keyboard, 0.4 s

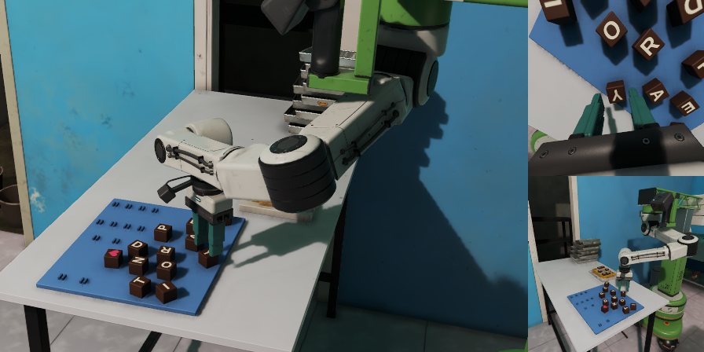R -81 752 1202, 0 100 0, -63 0 78, 40. Base. Camera 811, 2 45 90, 100 -4 0

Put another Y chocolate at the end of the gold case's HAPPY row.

> f10 w1
